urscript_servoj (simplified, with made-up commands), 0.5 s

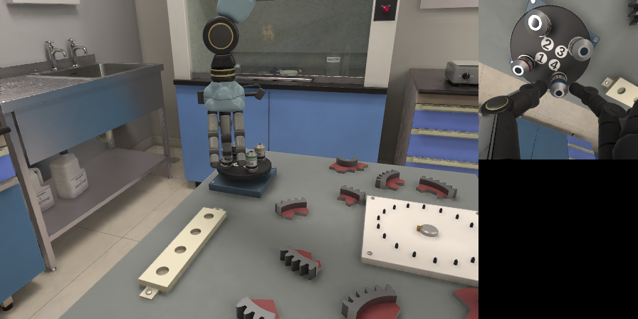R joints 38 66 23 94 -47 30 -92, 695 -244 110, 0 0 -100, -29 96 0, 35, tips 0 -30 176, 30 125 157, 0 28 178, -30 125 157. Torso joints 901. Camera 463 552 428, 22 -89 -39, -97 -23 -3
servoj([0.6624, 1.1600, 0.4053, 1.6472, -0.8259, 0.5168, -1.6035])
rq_move(197)
set_thumb([0.000, -0.030, 0.176])
set_index([0.030, 0.125, 0.157])
set_middle([0.000, 0.028, 0.178])
set_ring([-0.030, 0.125, 0.157])
set_torso([0.901])

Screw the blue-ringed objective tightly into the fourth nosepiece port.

servoj([0.7852, 1.2287, 0.5822, 1.6446, -1.0780, 0.6294, -2.4237])
set_index([0.030, 0.125, 0.156])
set_ring([-0.030, 0.125, 0.156])
